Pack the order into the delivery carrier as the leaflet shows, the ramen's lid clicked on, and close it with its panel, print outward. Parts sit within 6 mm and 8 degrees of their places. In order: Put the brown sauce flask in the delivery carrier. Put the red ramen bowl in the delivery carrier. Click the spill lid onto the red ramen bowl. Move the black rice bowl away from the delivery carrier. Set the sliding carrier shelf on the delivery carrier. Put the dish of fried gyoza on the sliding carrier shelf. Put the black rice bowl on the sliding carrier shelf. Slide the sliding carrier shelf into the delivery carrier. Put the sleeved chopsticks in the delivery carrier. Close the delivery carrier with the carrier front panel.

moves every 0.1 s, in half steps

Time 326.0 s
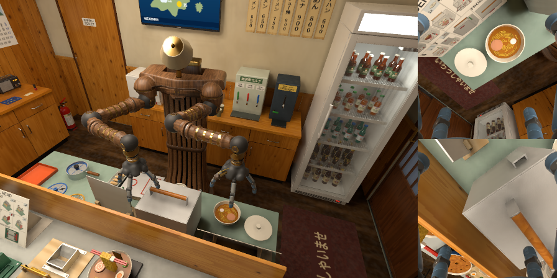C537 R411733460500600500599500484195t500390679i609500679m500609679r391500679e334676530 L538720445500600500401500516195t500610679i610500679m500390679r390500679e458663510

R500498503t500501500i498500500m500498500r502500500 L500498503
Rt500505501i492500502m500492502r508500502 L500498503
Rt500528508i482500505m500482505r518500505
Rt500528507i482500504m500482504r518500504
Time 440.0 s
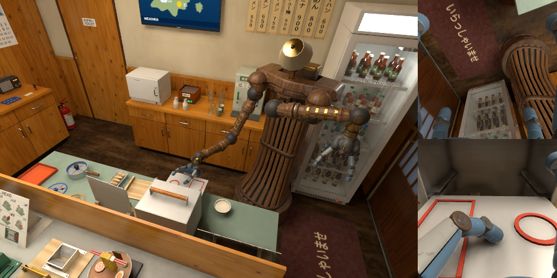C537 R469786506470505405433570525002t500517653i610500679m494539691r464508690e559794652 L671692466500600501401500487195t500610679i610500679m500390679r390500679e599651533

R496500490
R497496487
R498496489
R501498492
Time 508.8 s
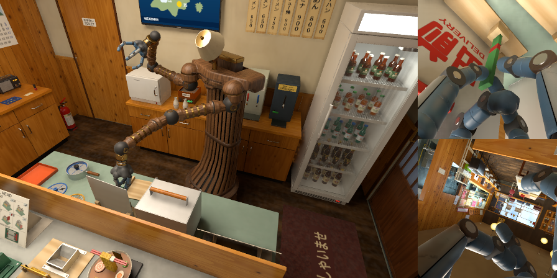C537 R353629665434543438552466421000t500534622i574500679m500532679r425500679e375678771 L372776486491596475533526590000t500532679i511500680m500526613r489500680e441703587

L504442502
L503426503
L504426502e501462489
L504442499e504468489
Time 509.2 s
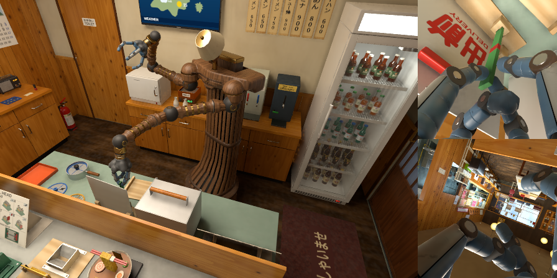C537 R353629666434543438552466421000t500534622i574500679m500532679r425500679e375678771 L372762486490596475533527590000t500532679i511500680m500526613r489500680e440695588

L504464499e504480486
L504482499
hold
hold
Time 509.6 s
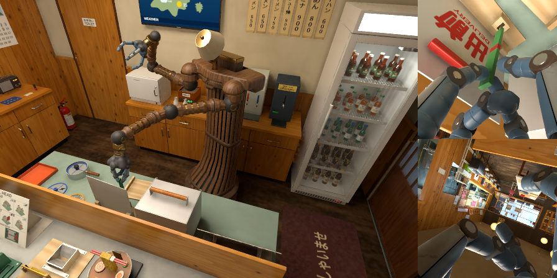C537 R353629665434543438552466421000t500534622i574500679m500532679r425500679e375678771 L372757486491596475533526590000t500532679i511500680m500526613r489500680e441692588

hold
L517488501
L530474501
L545450500
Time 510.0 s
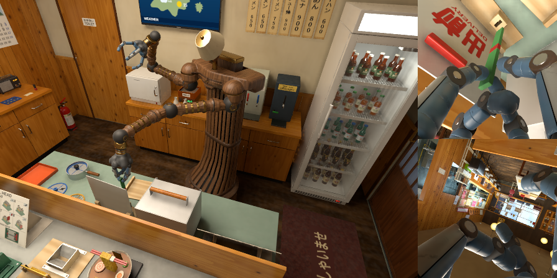C537 R353629666434543438551466421000t500534622i574500679m500532679r425500679e375678771 L376754486490596475534527590000t500532679i511500680m500526613r489500680e440691590

L561430500
L567420500e496460522
L565418499502498499500e499456511
L562416498e502456509
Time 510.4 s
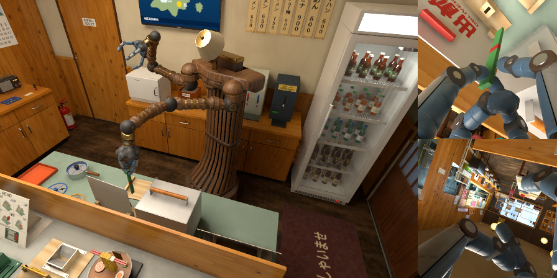C537 R353629666434543438552466421000t500534622i574500679m500532679r425500679e375678771 L389736486490596475533527591000t500532679i511500680m500526613r489500680e438683598

L564416497500496497500e504456510
L565416499
L567416500500496497500
L570418498
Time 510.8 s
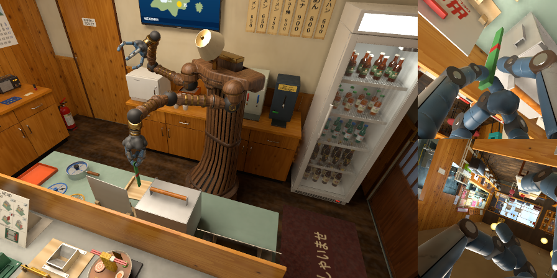C537 R353629666434543438552466421000t500534622i574500679m500532679r425500679e375678771 L402719486491596475531527591000t500532679i511500680m500526613r489500680e439674601

L572428498500496497500e507462502
L571452496502494499500
L564480494
L543510492499498498500
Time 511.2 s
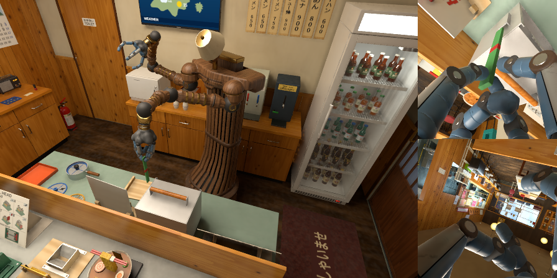C537 R353629666434543438552466421000t500534622i574500679m500532679r425500679e375678771 L416710485491596475529527592000t500532679i511500680m500526613r489500680e440667602

L520534493499498498500
L512544495
L512540495
L510530496e499510498
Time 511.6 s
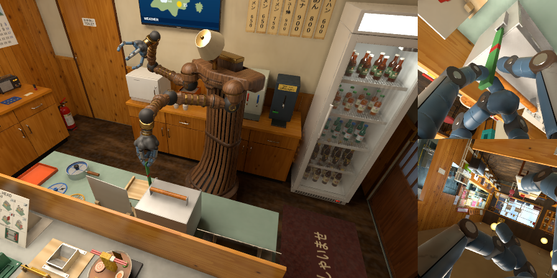C537 R353629665434543438551466421000t500534622i574500679m500532679r425500679e374678771 L418720484492596475528527592000t500532679i511500680m500526613r489500680e439673603

L509518498e499508496
Le499508496
hold
hold
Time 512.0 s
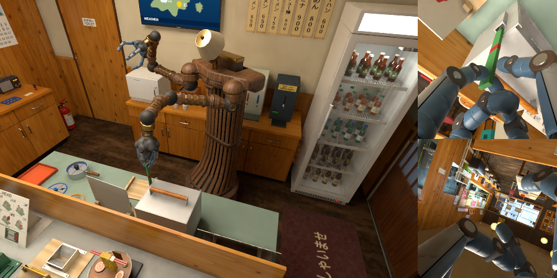C537 R353629666434543438552466421000t500534622i574500679m500532679r425500679e375678771 L419721484492596474528527592000t500532679i511500680m500526613r489500680e439673603

L503500500
hold
hold
L504498499
L503500497501500502500
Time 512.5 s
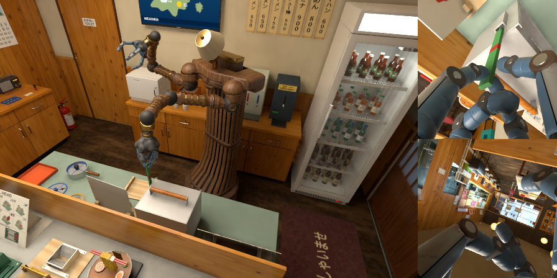C537 R353629666434543438552466421000t500534622i574500679m500532679r425500679e375678771 L419721484492596474528527592000t500532679i511500680m500526613r489500680e439673603

L502502499
L503506500
L503512500
L503516500
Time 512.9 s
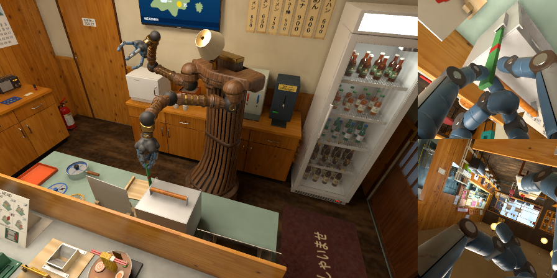C537 R353629666434543438552466421000t500534622i574500679m500532679r425500679e375678771 L418723484492596475528526592000t500532679i511500680m500526613r489500680e439674603

L504518502
L504522502
L504530499
L504542499e497520497
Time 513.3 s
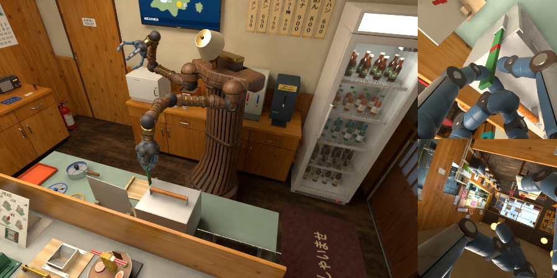C537 R353629666434543438552466421000t500534622i574500679m500532679r425500679e375678771 L418728484492596475528526592000t500532679i511500680m500526613r489500680e438678603

L504554499e497528503
L503562500e497534505
L503566500e497538503
L504564502e497540500
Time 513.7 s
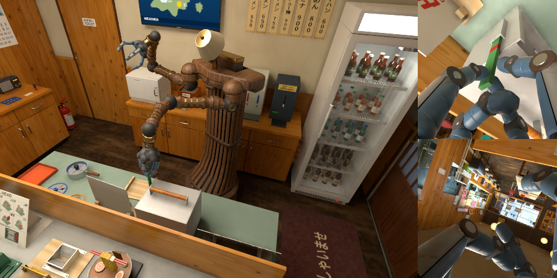C537 R353629666434543438552466421000t500534622i574500679m500532679r425500679e375678771 L418742484492597475528526592000t500532679i511500680m500526613r489500680e437684604

L503550500e499528498
L503534500
L504520502
L506508500
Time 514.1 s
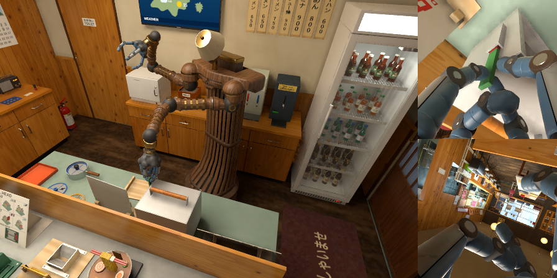C537 R353629666434543438552466421000t500534622i574500679m500532679r425500679e375678771 L418751484492596475528526592000t500532679i511500680m500526613r489500680e437688605

L503504500
hold
hold
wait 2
Li507500501r493500501
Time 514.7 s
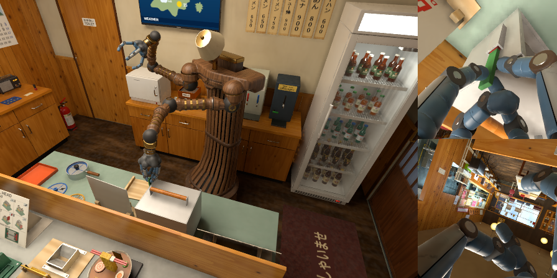C537 R353629666434543438552466421000t500534622i574500679m500532679r425500679e375678771 L418751484492596475528526592000t500532679i511500680m500526613r489500680e437689605

hold
Li507500501r493500501
Li507500500r493500500
Li507500500r493500500
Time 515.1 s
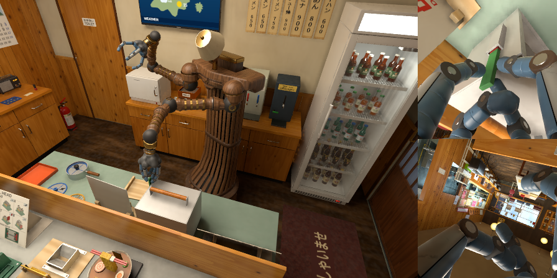C537 R353629666434543438552466421000t500534622i574500679m500532679r425500679e375678771 L418751484492596475528526592000t500532679i518500680m500526613r481500680e437689605

Li507500500r493500500
Li507500500r493500500
Li507500500r493500500
Li505500499r495500499
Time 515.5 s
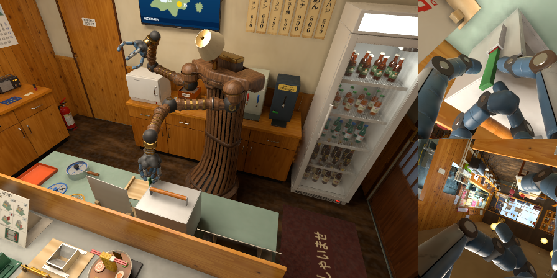C537 R353629666434543438552466421000t500534622i574500679m500532679r425500679e375678771 L418751484492596475528526592000t500532679i527500680m500526613r473500680e437689605

hold
hold
hold
L504488499
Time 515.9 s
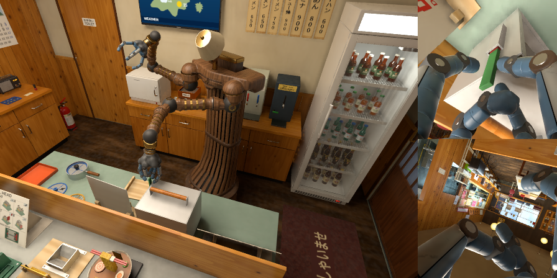C537 R353629666434543438552466421000t500534622i574500679m500532679r425500679e375678771 L418751484492596475528526592000t500533679i529500679m500526613r470500679e437689605

L506476500
L504460502
L504444505
L506428510e502462506
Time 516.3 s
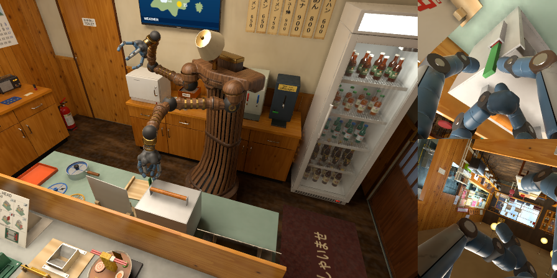C537 R353629666434543438552466421000t500534622i574500679m500532679r425500679e375678771 L418743484492596475528527592000t500533679i529500679m500526613r470500679e437685605

L509420516e502456509
L509432516e502464506
L506456510
L505480503
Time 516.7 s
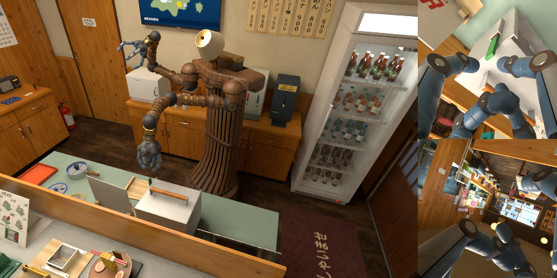C537 R353629666434543438551466421000t500534622i574500679m500532679r425500679e375678771 L419729487492596475528527592000t500533679i529500679m500526613r470500679e438677607

L503494500
hold
hold
Lt500502500i505500500m500499509r495500500
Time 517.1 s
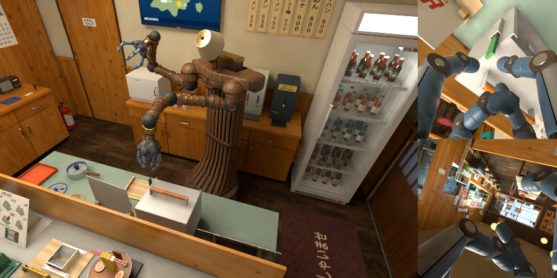C537 R353629665434543438552466421000t500534622i574500679m500532679r425500679e374678771 L419729487492596475528526592000t500533679i529500679m500526613r470500679e438677607

Lm500495514
Lm500494514
Lm500493514
Lm500493513
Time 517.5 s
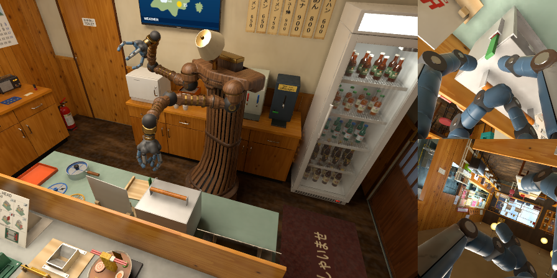C537 R353629666434543438552466421000t500534622i574500679m500532679r425500679e375678771 L419729487492596475528526592000t500534679i534500679m500520629r466500679e438677607

Lm500492513
Lm500491513
Lm500490513
Lm500490512
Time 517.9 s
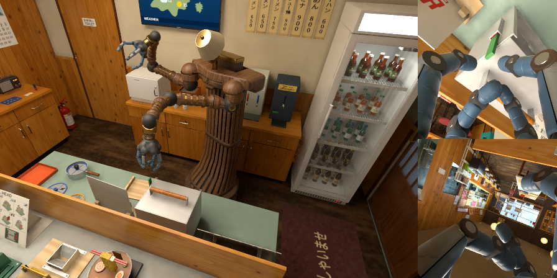C537 R353629666434543438552466421000t500534622i574500679m500532679r425500679e375678771 L419729487492596475528526592005t500534679i534500679m500510646r465500679e438677607

Lm500489512
Lm500488511
Lm500487511
Lm500487510 B501499500
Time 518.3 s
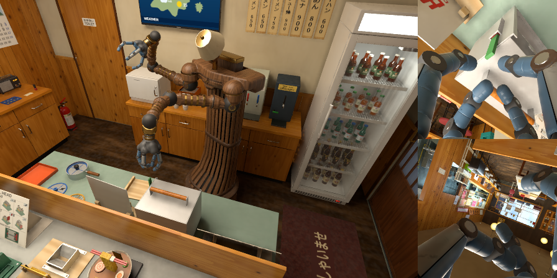C537 R353629666434543438552466421000t500534622i574500679m500532679r425500679e375678771 L419729487492596475528526592019t500535679i534500679m500496661r465500679e438677607

Lm500486509 B503496503
Lm500486509 B506490509
Lm500485508 B509483515
Lm500485507 B514476520
